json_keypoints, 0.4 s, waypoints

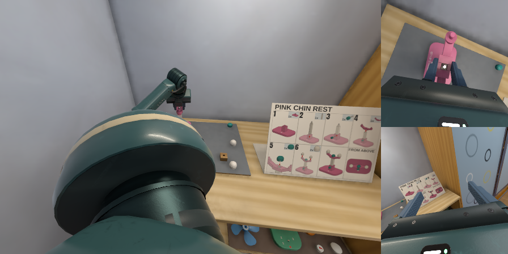R 428 -226 381, 86 51 -7, 51 -86 -3, 110. L 248 706 176, 16 47 -87, 95 -32 0, 31. Base. Head 68 36. Camera 62 81 526, 30 75 -59, 93 -37 0
{"right": {"points": [325.3, -287.1, 389.0, 395.6, -170.3, 382.3, 461.3, -282.4, 378.8]}, "left": {"points": [229.0, 648.6, 279.4, 272.6, 697.5, 175.7, 224.2, 713.6, 175.5]}, "base": [0.0, 0.0, 0.000], "head": [1.193, 0.633]}

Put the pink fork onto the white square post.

{"right": {"points": [325.3, -287.2, 389.0, 395.5, -170.4, 382.3, 461.3, -282.5, 378.8]}, "left": {"points": [229.3, 648.7, 273.5, 258.0, 702.2, 169.5, 239.1, 708.5, 169.4]}}
